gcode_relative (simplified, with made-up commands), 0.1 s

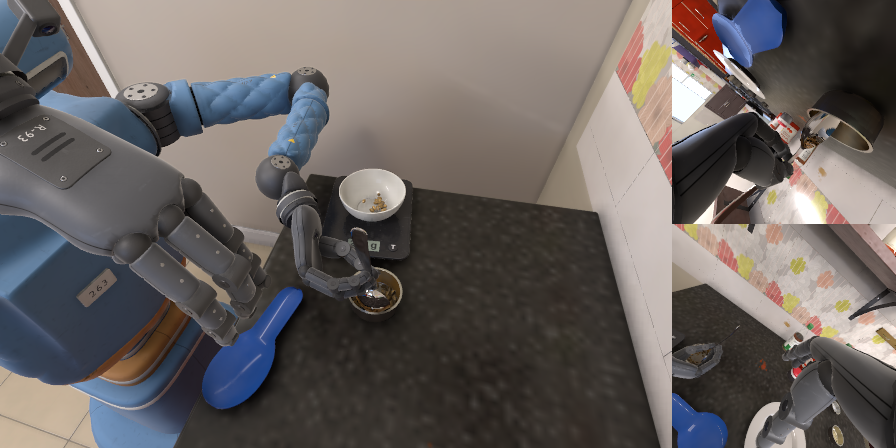R 540 -113 328, 0 0 -100, 100 0 0, 96, tips 17 -13 122, 29 106 124, 6 107 125, -18 107 121. L 637 57 119, 100 -9 0, 8 94 33, 0, tips 16 -41 123, 24 -53 124, 6 -53 124, -13 -54 120. Camera 720 -222 549, -28 62 -74, 94 34 -6

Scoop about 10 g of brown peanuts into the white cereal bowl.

T2 G91 G1 X-0.6 Y1.6 Z-0.3 A1.6 B-0.3 C-0.1 S0.4
